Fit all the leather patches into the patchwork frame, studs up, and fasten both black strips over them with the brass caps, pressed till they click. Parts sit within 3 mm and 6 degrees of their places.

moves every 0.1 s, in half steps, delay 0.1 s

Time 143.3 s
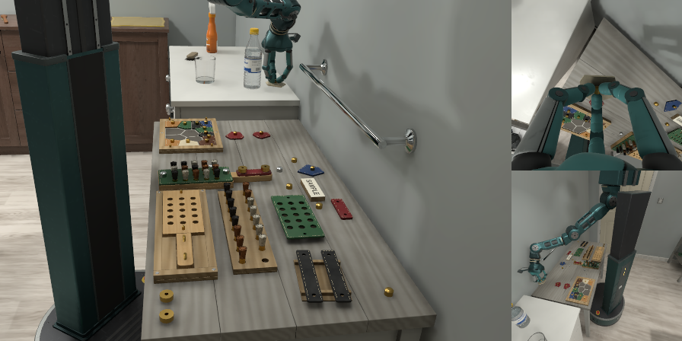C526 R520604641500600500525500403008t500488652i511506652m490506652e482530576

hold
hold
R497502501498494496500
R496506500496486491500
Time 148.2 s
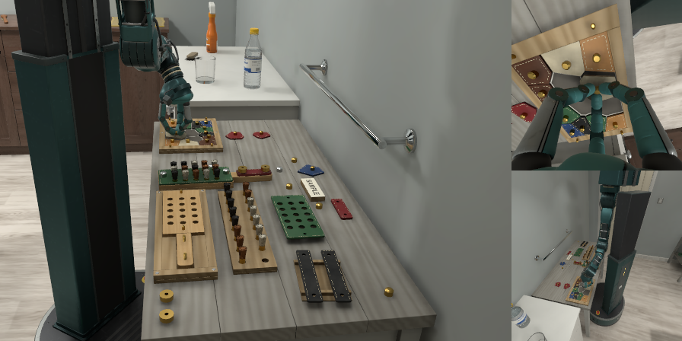C526 R447636599500600500421500561008t500488652i511507652m490506652e434563545

R498506499
R498502496
R497502493
R497502493
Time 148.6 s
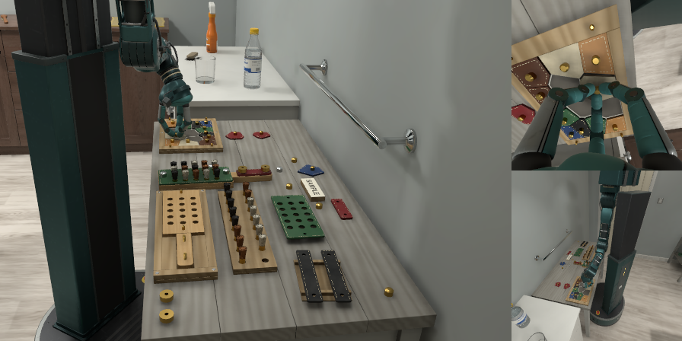C526 R446637598500600500421500561008t500488652i511507652m490506652e434563545

R499502495
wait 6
Rt500503498i497498498m504498498
R499500497t500500501i499500500m501500500
Rt500499500i501501500m499500500
R499498497t500498500i502501500m498501500
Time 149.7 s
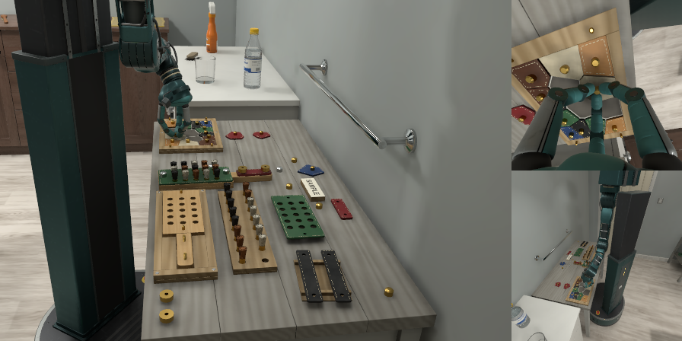C526 R446637597500600500421500561009t500487653i512507652m489506653e434564544

R498496499t500497500i502501500
R500490500t500497500i503502500m498501500
R501484503501500498500t500492500i507504500m492504500
R501476505504500498500t500491500i508504500m491505500
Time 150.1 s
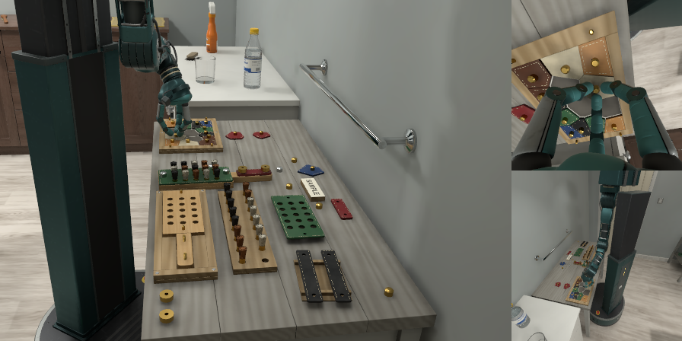C526 R446635597500600500421500561017t500483653i515509652m486508653e434564543

R507460516515498498500
R520448529529496494500t500496500
R549444534539492486500
R578448526543488479500
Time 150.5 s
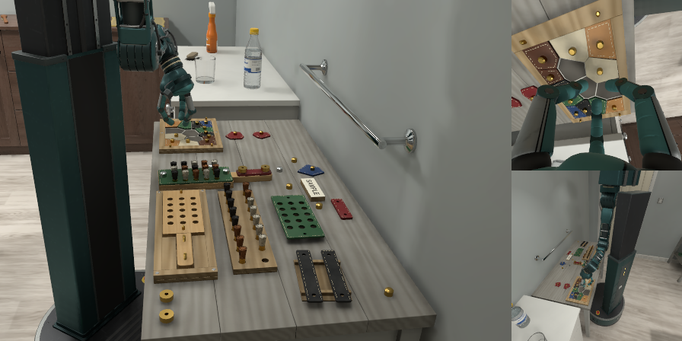C526 R451625603505598518419493558032t500476653i521512652m479512652e434565537

R599468494534482471500
R607490462519480465500
R602508431503480460500
R590516412494482459500
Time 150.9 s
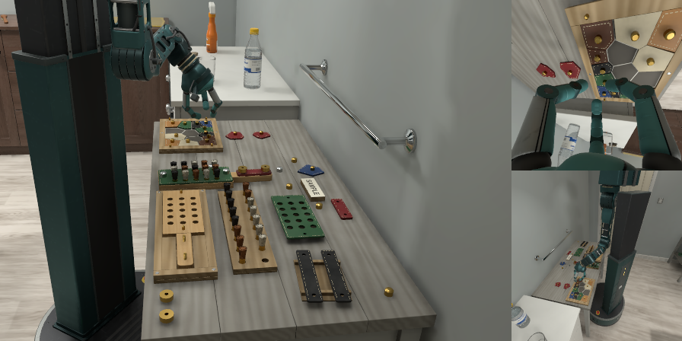C526 R470621600520591535412501547032t500475653i521512652m479512652e434566524

R577522399487482460500
R571524393480480460500
R572524396475480464500
R576522405472480469500
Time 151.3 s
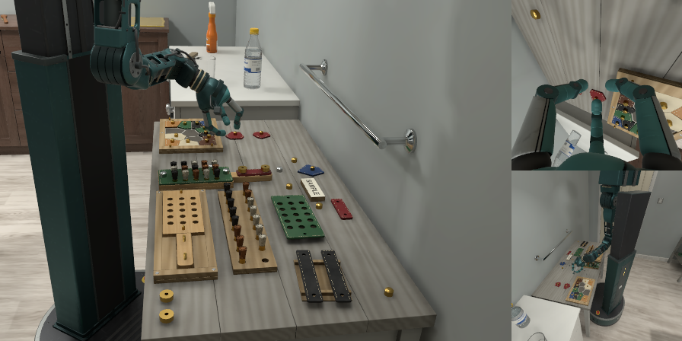C526 R488625578540586530410531532032t500475653i521512652m479512652e430564508

R577518423473484479500
R578512437476486486500
R584506450481488489500
R594502456483488490500
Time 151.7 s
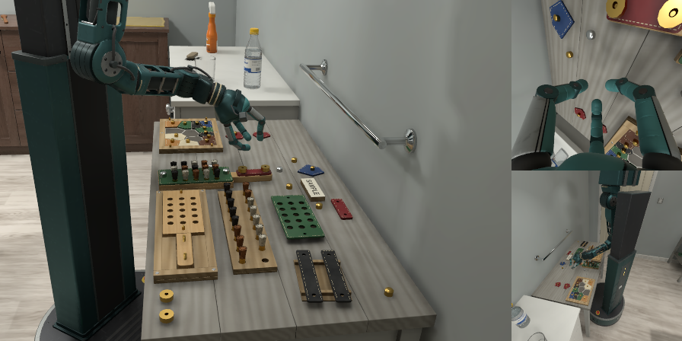C526 R504627563549585520413547514032t500475653i521512652m479512652e420563507

R611498464484488492500
R616496467484490495500
R596496476488492500500
R567498486491496507500
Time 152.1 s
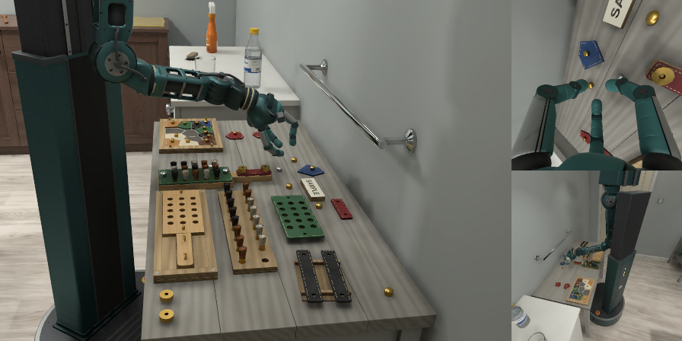C526 R527627555552584515414552502032t500475653i521512652m479512652e424565519

R545498492493498512500
R537500492491498518500
R541504494490498524500
R546512497489496533500
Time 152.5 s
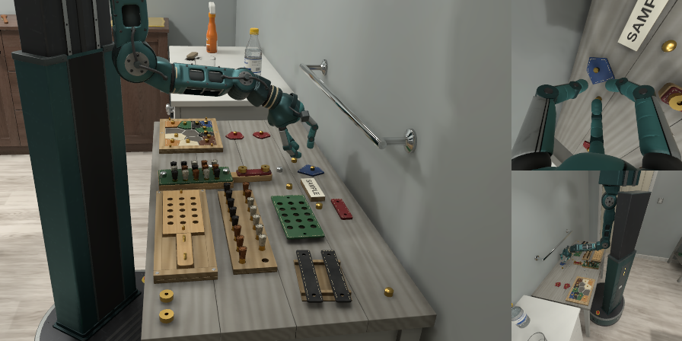C526 R538627553540591510408540497032t500475653i521512652m479512652e438566526

R545520499489496538500
R539524498489496538500
R523522497492498528500
R510516499496498514500
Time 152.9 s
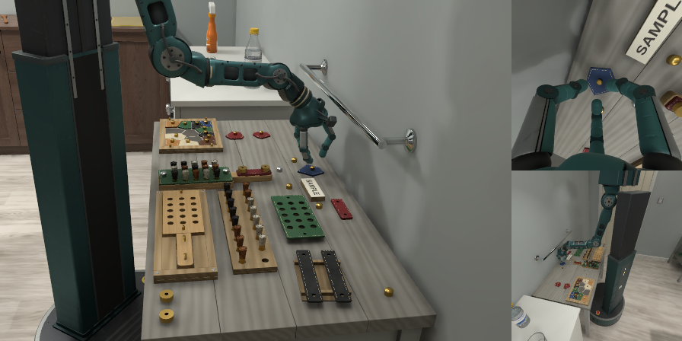C526 R545632553515599504402516493032t500475653i521512652m479512652e457563531

hold
R498502499
hold
hold
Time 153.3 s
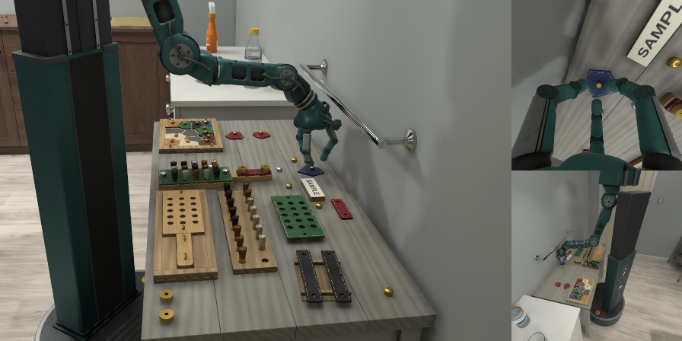C526 R545633553514599504401514492032t500475653i521512652m479512652e459562532

hold
hold
hold
R500510500498500508500t500505500i496498500m504497500
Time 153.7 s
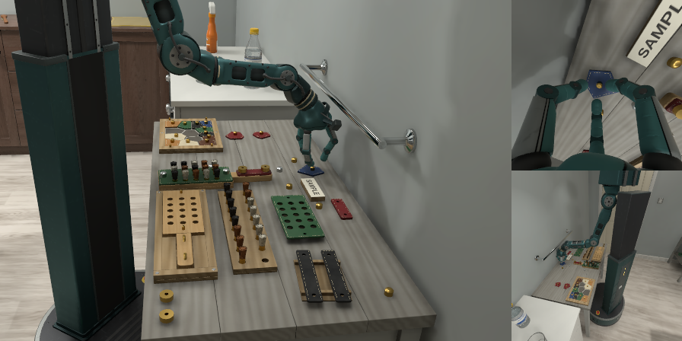C526 R545633553514599504401514492032t500475653i521512652m479512652e458562531

R502522501495500516500
R503526502495500520500t500505500i496498500
R502524501496500519500t500505500i496498500m505497500
R503518499t500505500i496498500
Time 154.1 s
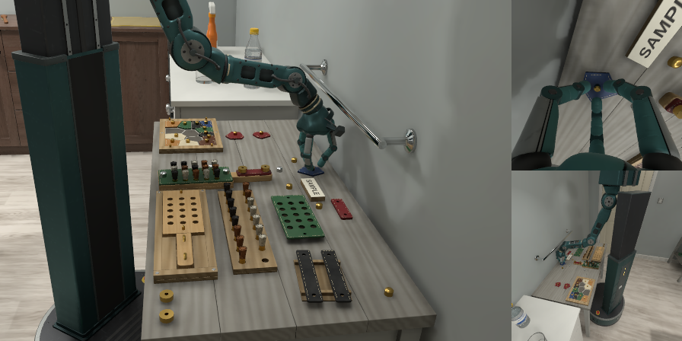C526 R545638553503600501400503492023t500480653i518510652m483510653e465560533

R500512500t500505500i496498500m505497500
Rt500505500i496498500m505497500
Rt500505500i496498500
R498504499t500505500i496498500m504498500
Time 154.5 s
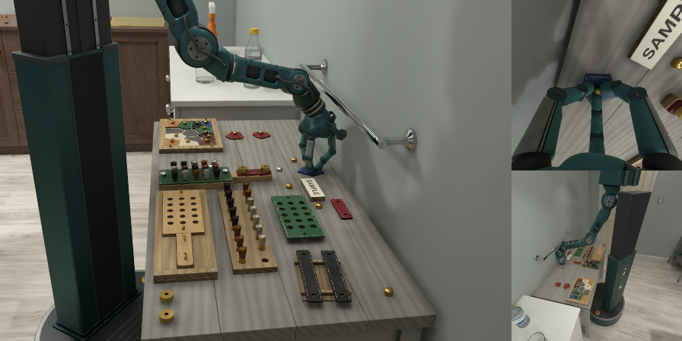C526 R545639553501600500400501492011t500487653i513508652m489507653e468558534

Rt500505500i499500500m502499500
R498504499t500503498i496498498m504498498
Rt500505496i491495495m509495495
R497504498t500508494i487492492m513493492
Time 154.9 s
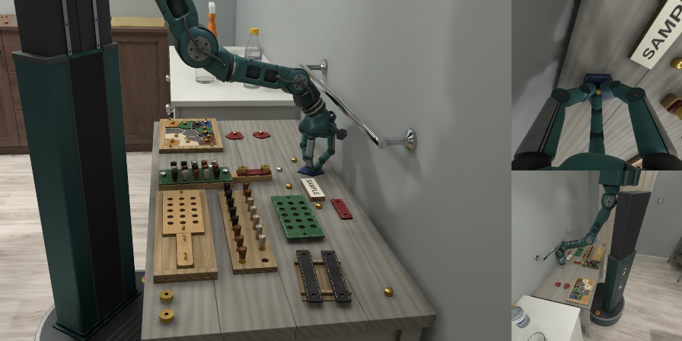C526 R546639553501600500400501492009t500489653i513507653m489506653e468558534

Rt500509495
Rt500508496i489494494m511494494
R500500500t500507497i490495495m510495495
R500496500t500506497i491495495m509495495
R500490500i492495496m508496496
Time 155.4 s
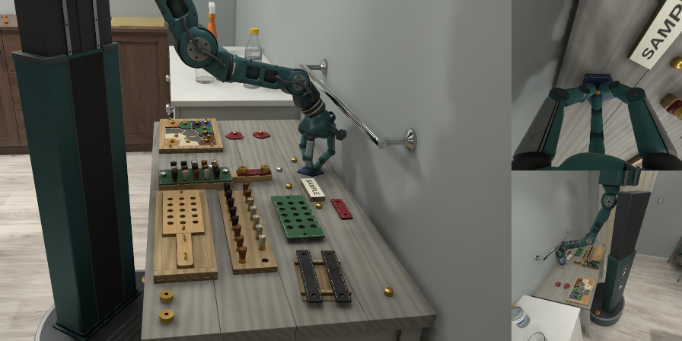C526 R545639553500600500400500492007t500489652i512507652m490506652e468558534

R500486500500500496500
R498478499502500485500t500505498i492496496
R493468500508500472500
R481452505513498454500m507496496
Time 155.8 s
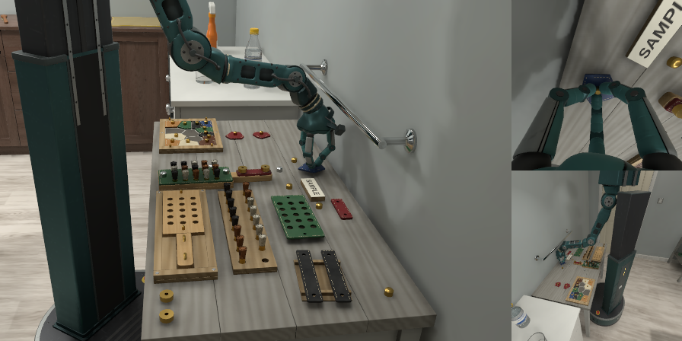C526 R545636553508600501401508492007t500489652i512507652m490506652e464560533

R466442514515496444500
R435444534513490459500
R407456554508482484500
R395476563504478498500i493496496
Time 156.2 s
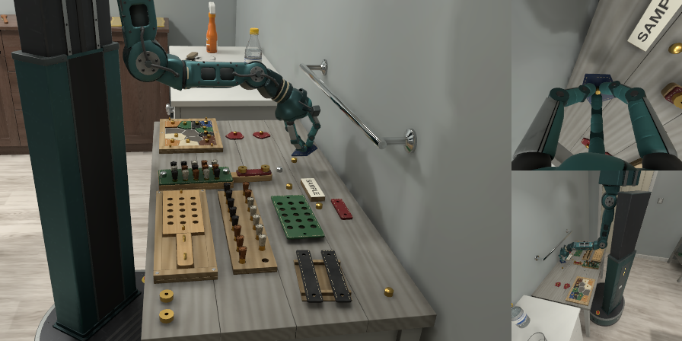C526 R536624558537592512408538489007t500489652i512507652m490506652e441566527

R388494566502478504500
R385502566502478508500
R387502567499476513500
R388500566493474519500
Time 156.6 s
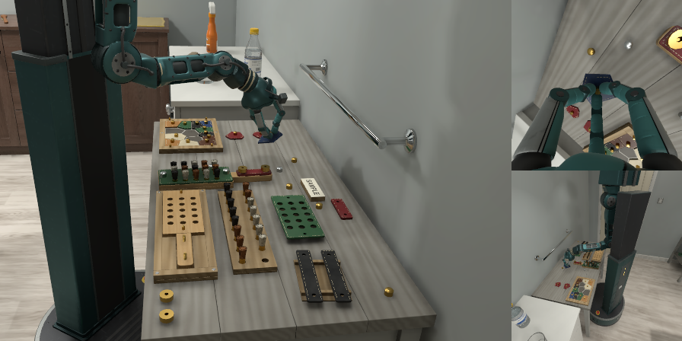C526 R509622573530594518410534473007t500489652i512507652m490506652e425565517

R389500568490474524500
R389502568485474526500
R388502570483474525500
R386502569479474523500
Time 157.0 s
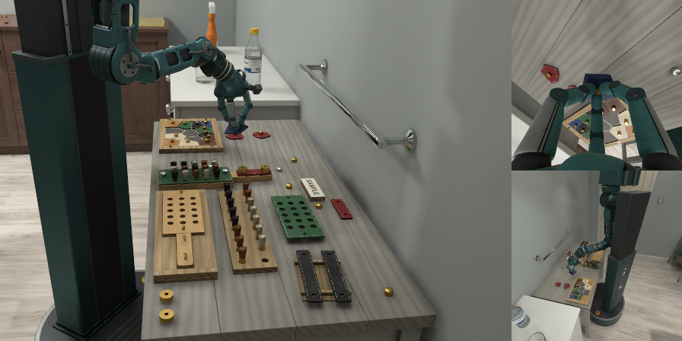C526 R489622585514598513412518456007t500489652i512507652m490506652e427565515

R385500571480474518500
R383500570485474514500
R384502568488474509500
R388508566491474507500
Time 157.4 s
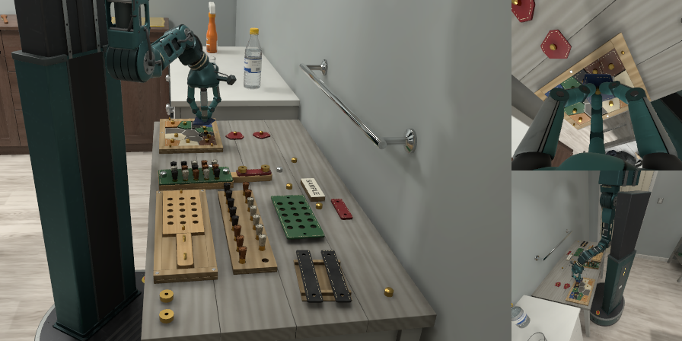C526 R464623599502600502421503439007t500489652i512507652m490506652e434566522

R396518561497476505500
R418538547501482503500
R446552531501488503500
R473546514
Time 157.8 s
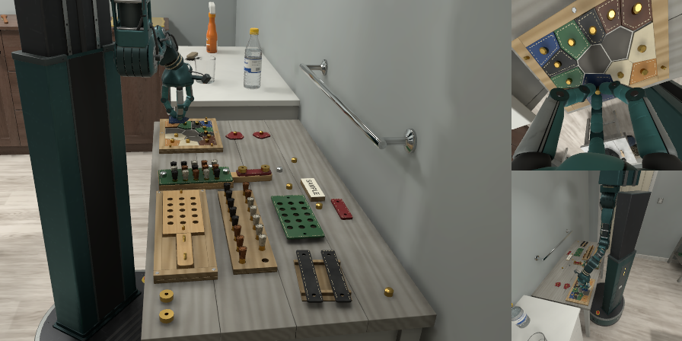C526 R445628610501600500431500428007t500489652i512507652m490506652e434566531

R490532505
hold
R500504500
hold
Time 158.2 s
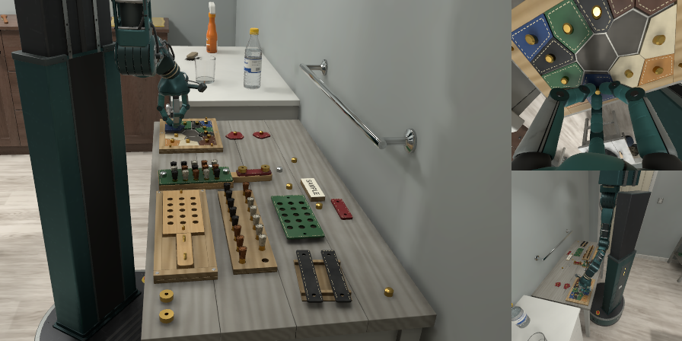C526 R443634611500600500432500427007t500489652i512507652m490506652e434565533

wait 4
R501504503
R500508504500498500500
R500508504
R502508501
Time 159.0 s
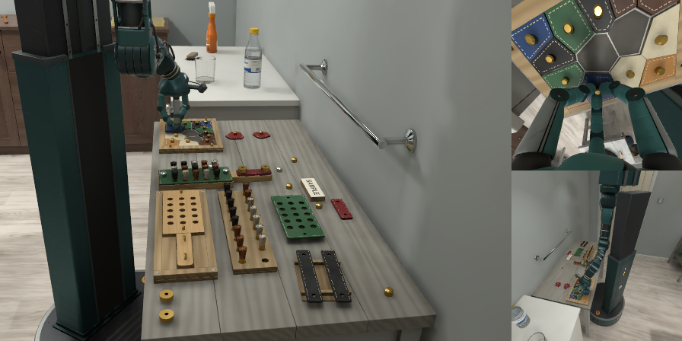C526 R443635612500600500432500427007t500489652i512507652m490506652e434565534

R502508501
R500508500
R498506499
R498504499
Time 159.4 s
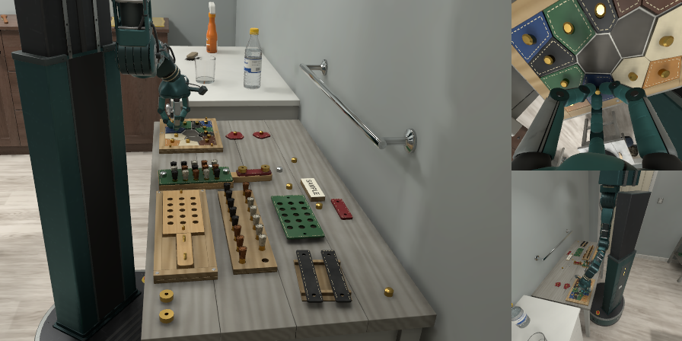C526 R443637612500600500432500426007t500489652i512507652m490506652e434565534

R498504499
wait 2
R498502499t500502499i496498498m504499498
R498500499t500499500i499500500m500500501
Ri501500500m499500500
R500498500t500498500i501501500m499501500
R500496500t500498500i502501500m498501500
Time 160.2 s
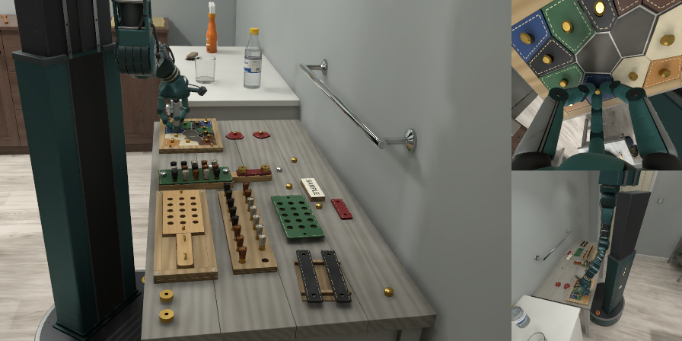C526 R443637612500600500432500426009t500488652i513507652m490506653e434565534

R500492500t500497500i503501500m497502500
R500484500t500491500i507504500m492505500
R503476499t500489500i508505500m491505500
R512458500500504500500i506503500
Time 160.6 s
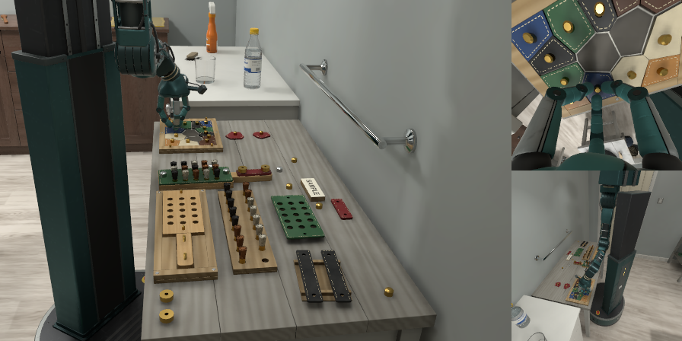C526 R443635612500600500432500426017t500484652i516509652m486508652e434565534

R528446500500508500500
R563448503500516500500m498501500
R596462507498524499500
R616480509498530499500
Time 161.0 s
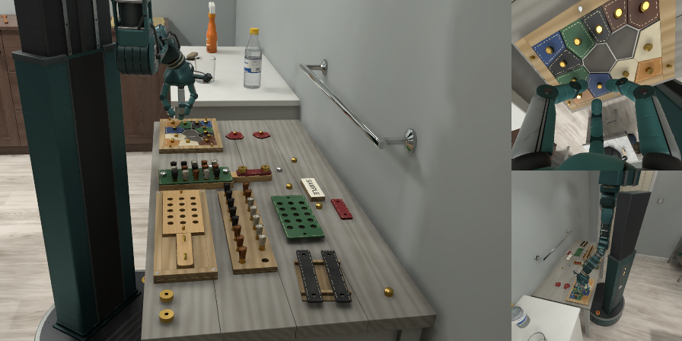C526 R449625612500600500428500431032t500475652i521512652m479512652e435565534

R624492507501532498500
R627500506501532498500
R627500506498532499500
R626500508498532499500
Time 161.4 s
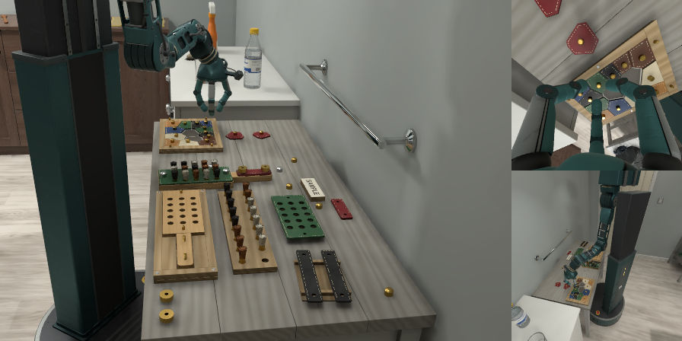C526 R475623614499600500414500449033t500475652i521512652m479512652e440564541

R626502508501532498500
R617516507501530498500
R601530507499526497500
R568540504499516497500
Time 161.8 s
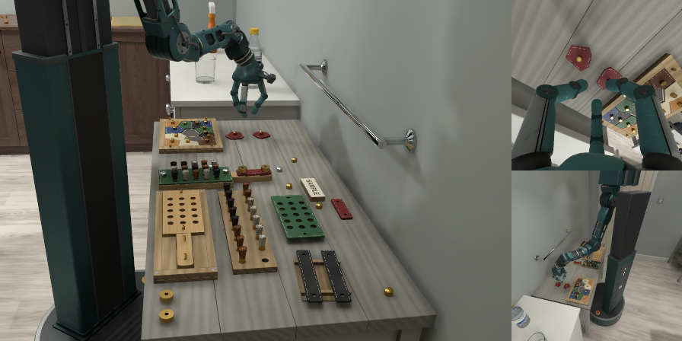C526 R501624615499600500405499470033t500475652i521512652m479512652e451559553

R536542503501508498500
R513536501501504498500
R504522500
R500510500
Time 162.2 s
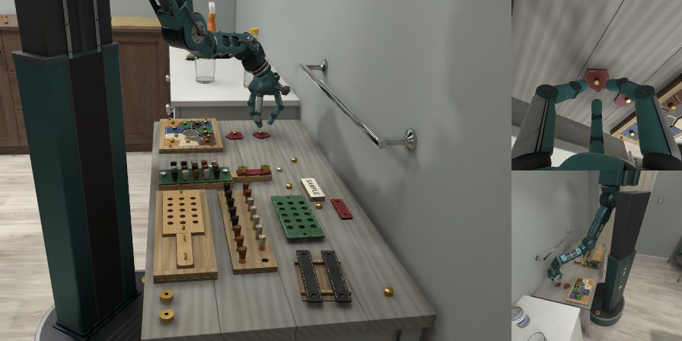C526 R511633616499600500402499478033t500475652i521512652m479512652e459554560

hold
R499500502
hold
hold
hold
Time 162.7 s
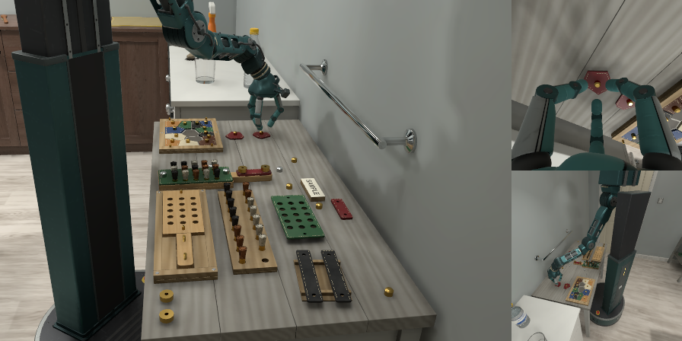C526 R511633616500600500402500478033t500475652i521512652m479512652e459554560

hold
R498512499t500505500i496498500m504498500
R498522499
R498526499t500505500i496498500m504498500
R500524500t500505500i496498500m504498500
